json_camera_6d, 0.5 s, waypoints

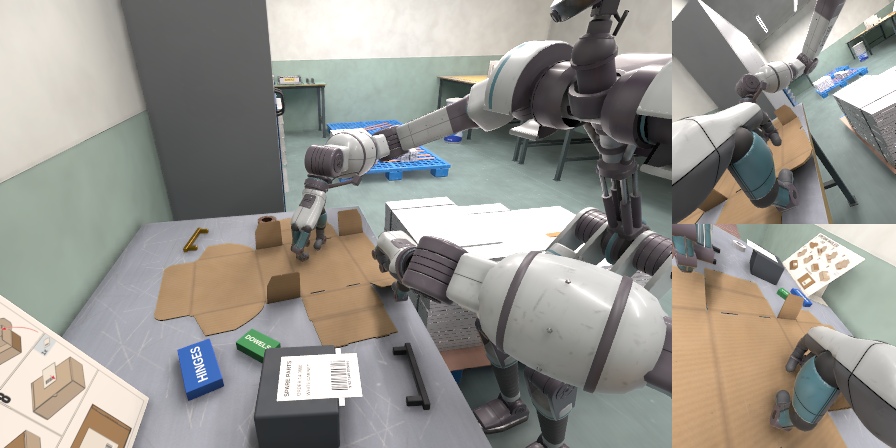R -67 80 955, 0 90 43, -48 38 -79, 21, tips 24 29 133, 25 87 135, 9 54 92. L 114 113 786, -11 62 78, 27 77 -57, 28, tips 24 -25 133, 24 -92 135, 9 -54 93. Base. Camera 496, -2 -90 -44
{"right": {"position": [-0.067, 0.080, 0.955], "rotation": [0.878, 0.200, -0.435, -0.479, 0.376, -0.793], "gripper": 0.021, "thumb": [0.024, 0.029, 0.133], "index": [0.025, 0.087, 0.135], "middle": [0.009, 0.054, 0.092]}, "left": {"position": [0.114, 0.113, 0.786], "rotation": [0.957, -0.142, 0.254, 0.267, 0.775, -0.573], "gripper": 0.028, "thumb": [0.024, -0.025, 0.133], "index": [0.024, -0.092, 0.135], "middle": [0.009, -0.054, 0.093]}, "base": [0.000, 0.000, 0.000]}

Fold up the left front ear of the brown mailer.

{"right": {"position": [-0.067, 0.092, 0.962], "rotation": [0.877, 0.201, -0.436, -0.479, 0.395, -0.783], "gripper": 0.030, "thumb": [0.024, 0.027, 0.134], "index": [0.022, 0.099, 0.140], "middle": [0.009, 0.054, 0.093]}, "left": {"position": [0.094, 0.069, 0.826], "rotation": [0.957, -0.144, 0.253, 0.275, 0.731, -0.624], "gripper": 0.027, "thumb": [0.024, -0.026, 0.133], "index": [0.025, -0.091, 0.135], "middle": [0.009, -0.054, 0.093]}, "base": [0.000, 0.000, 0.000]}
